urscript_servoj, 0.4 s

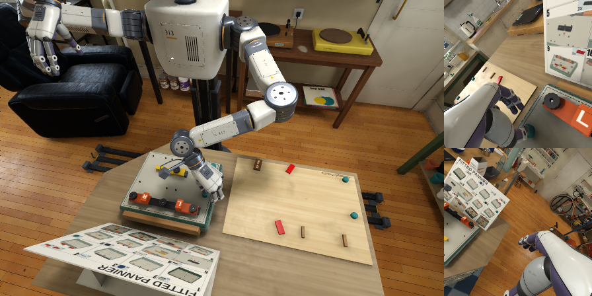R joints 113 69 -67 128 -88 101 -122, 405 -266 451, 0 0 -100, 100 0 0, 96, tips 15 -12 123, 21 106 124, 4 106 125, -13 107 122, -28 104 102. L joints 78 31 -97 92 50 -101 129, 580 198 96, 1 -1 -100, -43 -90 0, 28, tips 14 -26 124, 24 -69 125, 6 -69 125, -10 -41 66, -21 -39 59. Torso joints 787. Base. Camera 889 315 772, -61 -13 -78, -21 98 -1
servoj([1.9763, 1.2108, -1.1773, 2.2386, -1.5328, 1.7545, -2.1267]) # right
rq_move(0) # right
set_thumb([0.015, -0.012, 0.123]) # right
set_index([0.021, 0.106, 0.124]) # right
set_middle([0.004, 0.106, 0.125]) # right
set_ring([-0.013, 0.107, 0.122]) # right
set_little([-0.028, 0.104, 0.102]) # right
servoj([1.3618, 0.5373, -1.6897, 1.6136, 0.8719, -1.7571, 2.2495]) # left
rq_move(181) # left
set_thumb([0.014, -0.026, 0.124]) # left
set_index([0.024, -0.069, 0.125]) # left
set_middle([0.006, -0.069, 0.125]) # left
set_ring([-0.010, -0.041, 0.066]) # left
set_little([-0.021, -0.039, 0.059]) # left
set_torso([0.787])
set_base([0.000, 0.000, 0.0000])

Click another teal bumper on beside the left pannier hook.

servoj([1.9749, 1.2036, -1.1802, 2.2309, -1.5365, 1.7550, -2.1279]) # right
servoj([1.3623, 0.5422, -1.6932, 1.6124, 0.8714, -1.7605, 2.2404]) # left
rq_move(158) # left
set_thumb([0.016, -0.018, 0.125]) # left
set_index([0.024, -0.072, 0.125]) # left
set_middle([0.006, -0.072, 0.125]) # left
set_little([-0.021, -0.039, 0.058]) # left
set_torso([0.786])
set_base([0.000, 0.000, -0.0003])
